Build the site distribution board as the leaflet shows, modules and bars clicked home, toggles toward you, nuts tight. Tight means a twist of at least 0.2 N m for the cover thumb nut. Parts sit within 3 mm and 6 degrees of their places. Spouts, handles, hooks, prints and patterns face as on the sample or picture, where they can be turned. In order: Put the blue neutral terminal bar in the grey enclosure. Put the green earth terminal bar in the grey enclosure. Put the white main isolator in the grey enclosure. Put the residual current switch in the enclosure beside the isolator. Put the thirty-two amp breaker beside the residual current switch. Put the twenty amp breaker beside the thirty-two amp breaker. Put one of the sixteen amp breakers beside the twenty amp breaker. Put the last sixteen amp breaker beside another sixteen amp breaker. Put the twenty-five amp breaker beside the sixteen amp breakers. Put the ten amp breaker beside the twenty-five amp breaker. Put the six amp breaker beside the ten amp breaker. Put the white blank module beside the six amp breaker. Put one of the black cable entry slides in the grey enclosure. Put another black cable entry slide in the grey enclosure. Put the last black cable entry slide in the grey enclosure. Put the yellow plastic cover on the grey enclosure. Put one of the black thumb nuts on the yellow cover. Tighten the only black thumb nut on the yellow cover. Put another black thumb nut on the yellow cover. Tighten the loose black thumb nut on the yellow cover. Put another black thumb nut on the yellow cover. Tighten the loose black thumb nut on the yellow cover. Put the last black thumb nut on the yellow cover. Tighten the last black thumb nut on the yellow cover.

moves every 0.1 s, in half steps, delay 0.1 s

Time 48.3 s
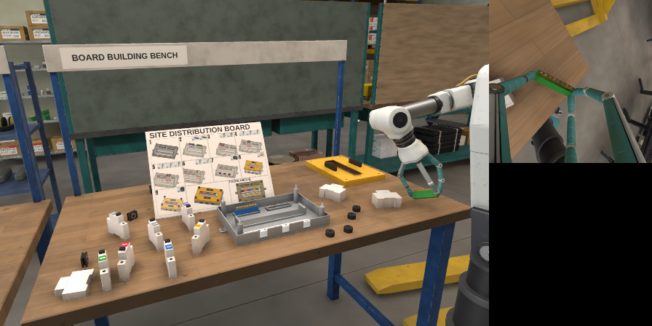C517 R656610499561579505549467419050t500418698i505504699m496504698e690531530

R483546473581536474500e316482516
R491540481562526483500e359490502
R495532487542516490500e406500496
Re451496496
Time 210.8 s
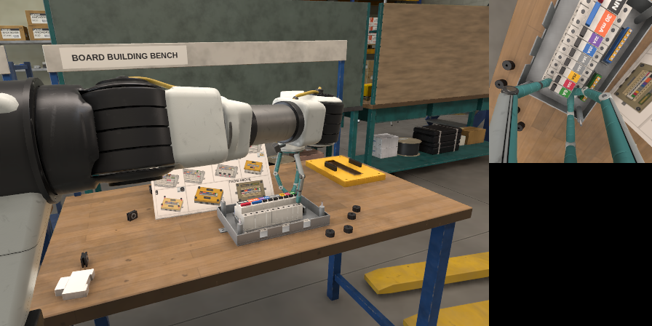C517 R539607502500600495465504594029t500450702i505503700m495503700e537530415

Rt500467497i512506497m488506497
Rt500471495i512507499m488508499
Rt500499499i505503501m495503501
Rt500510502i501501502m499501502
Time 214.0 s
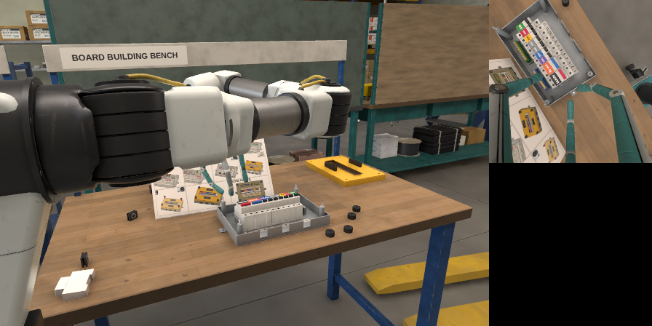C517 R486591472522598501446513417065t500428699i520511700m481511699e538525415

R397518438474382487500
R397518438472382487500
R397518440470382487500
R395518439466382484500e425502556
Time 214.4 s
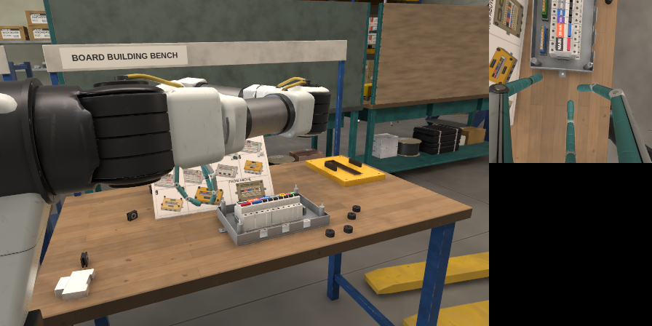C517 R471594463528596503508501400065t500428699i520511700m481511699e529526423

R395518439466384484500e419484557
R395518439464384484500e411466558
R397516438462386483500e403452556
R397516438460386483500e396456553
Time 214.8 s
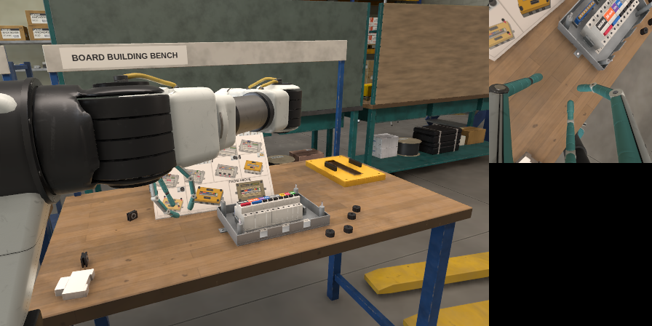C517 R455598454534594505564481426065t500428699i520511700m481511699e514523432

R399518440458388483500e384458549
R397518440456388482500e379462544
R397518440454388482500e370462538
R397518440452388482500e367478532
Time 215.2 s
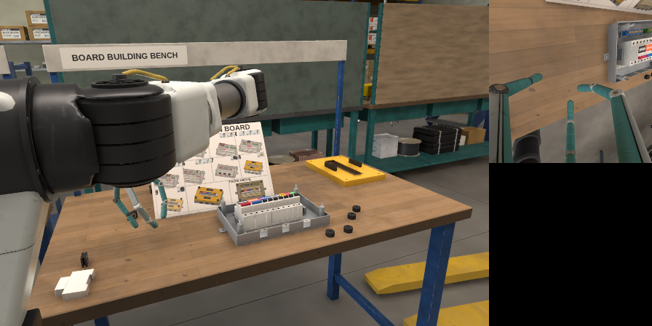C517 R439601445539592507591462482065t500428699i520511700m481511699e494516440

R397518440452390482500e366486524
R399518440450390481500e362482515
R397518440448392481500e361490507
R397522438447392479500e360502500
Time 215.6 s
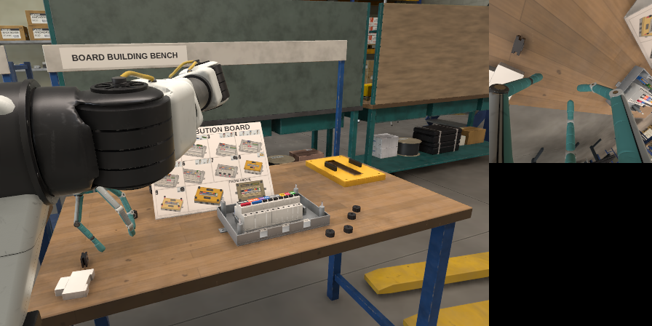C517 R423603436545589508578457546065t500428699i520511700m481511699e472513443

R397524438445392478500e359504492
R397524438443394478500e359504484
R398522442443396478500e364510477
R404520445447404481500e375516470
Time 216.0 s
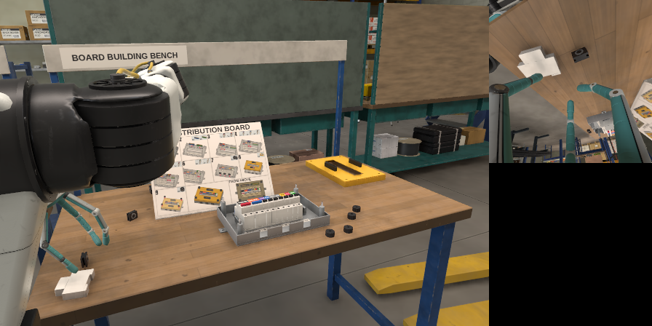C517 R407607427550586509532471590065t500428699i520511700m481511699e448514441

R415520449450416481500
R436514461462434485500e416506471
R456512470471454489500e441494478
R474504483485474495500e464486486
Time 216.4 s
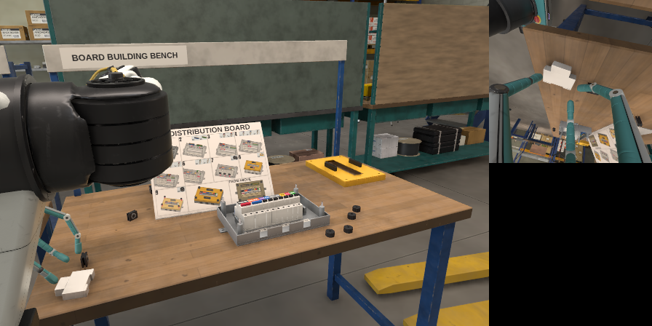C517 R395610420554583511488495599065t500428699i520511700m481511699e433516437

R487500492492488499500
hold
hold
hold
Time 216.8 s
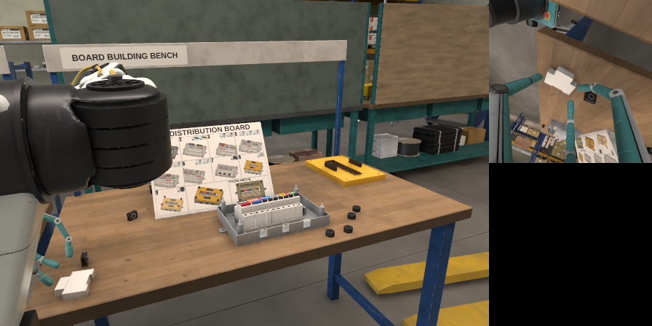C517 R393611419555583511480500598065t500428699i520511700m481511699e431515436

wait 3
R500500500
hold
hold
R500500498
hold
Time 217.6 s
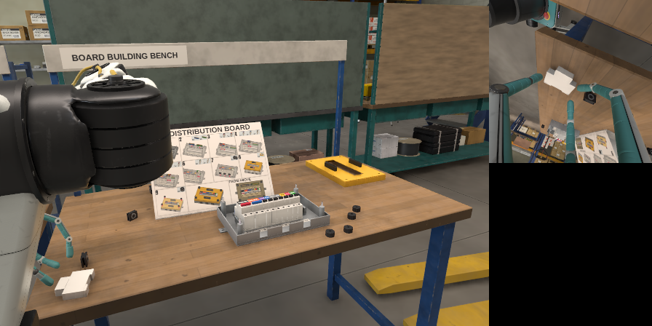C517 R393611419555583511480500598065t500428699i520511700m481511699e431515436

hold
Rt500511500i486492500m514492500
hold
Rt500508500
hold
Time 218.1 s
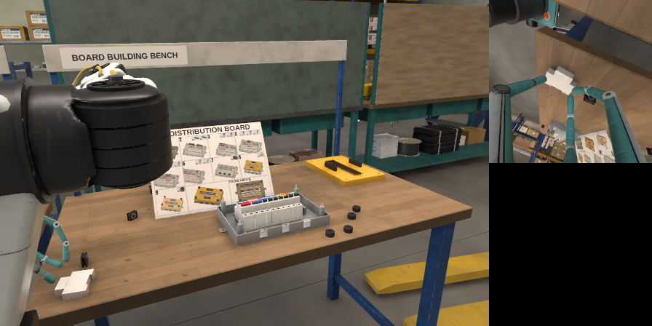C517 R393611419555583511480500598038t500439699i506504700m494504700e431515436

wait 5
R498502498
R501508496
R501520496500498500500
R501532496
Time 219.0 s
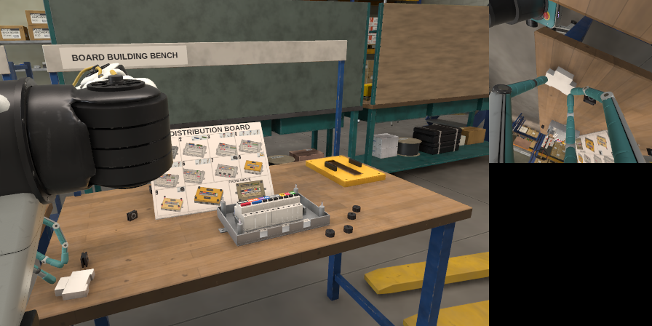C517 R393612419554583511480500598037t500439700i506503700m494503700e431516436

R501540496
R501542496
R501536494
R499526492502500500500
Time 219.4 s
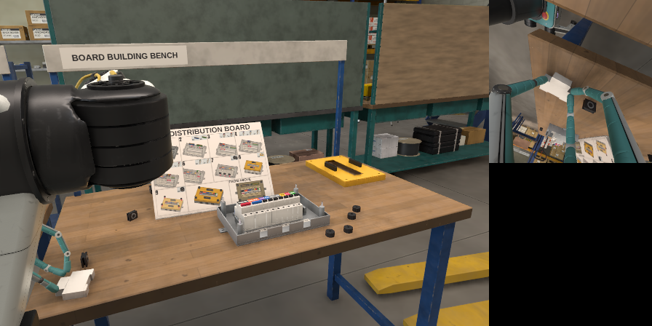C517 R394619419555583511479501598037t500439700i506503700m494503700e430519436

R499516492
R499508492
hold
R501500496
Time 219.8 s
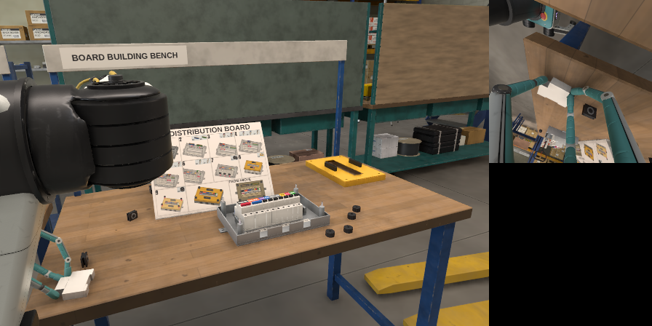C517 R393621418554583512479500598037t500439700i506503700m494503700e429521435

hold
hold
Rt500525500i497498498m503498498
hold
Rt500521499
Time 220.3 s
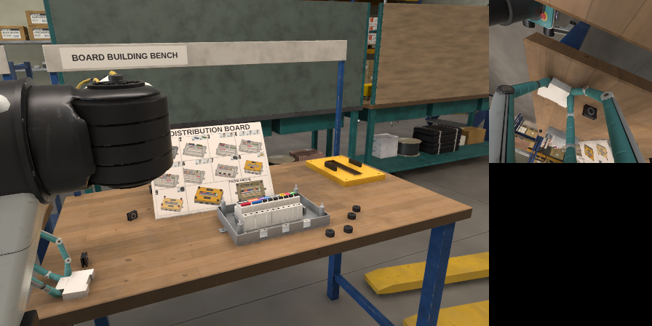C517 R394621418554583512479500598030t500452700i506506700m495506699e429521435

Rt500527497i495493496m505493497
Rt500531495i492488494m507487495
Ri490481492m509481494
Ri488474490m510474491
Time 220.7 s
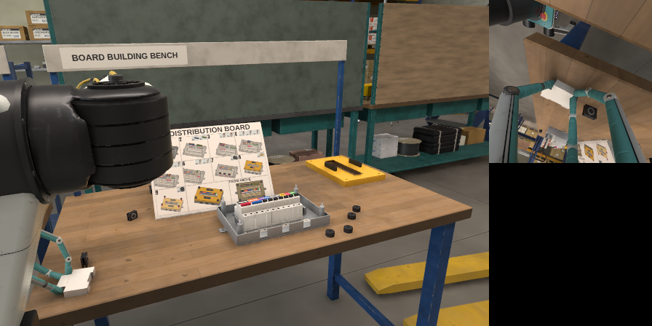C517 R394621418554583512479500598030t500457701i505509699m495509699e429521435

Ri486469487m512469488
Ri485468486m515468487
hold
hold
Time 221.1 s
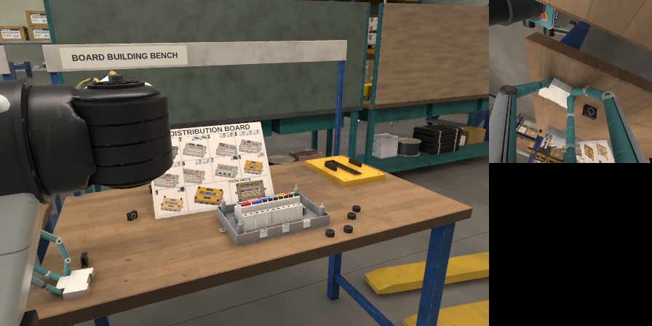C517 R394621418554583512479500598028t500450701i506501698m496501698e429521435

hold
R501488496500500502500
R503478496499500506500
R506460499497500520500
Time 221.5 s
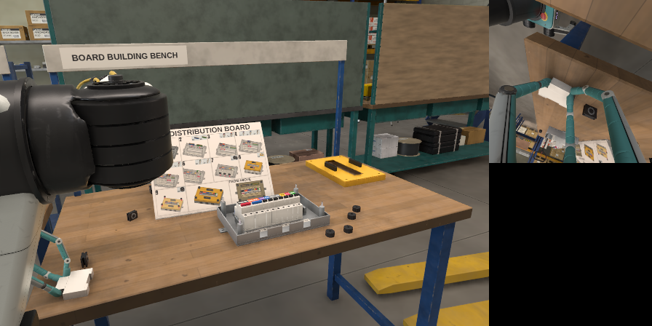C517 R394620418554584511479500598028t500449701i506501698m496501698e430520436

R514448500494500535500
R524440504488500559500
R535438506483500576500e726452541
R539444507481500590500e774466525
